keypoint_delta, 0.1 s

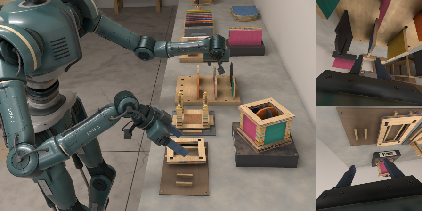R 26 628 838, 68 73 9, -13 0 99, 82. L 213 666 1469, 6 69 72, -100 -2 10, 36. Base. Camera 758, -3 51 86, 100 6 0

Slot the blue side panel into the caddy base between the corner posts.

R500500500 L500510499513501500490499502
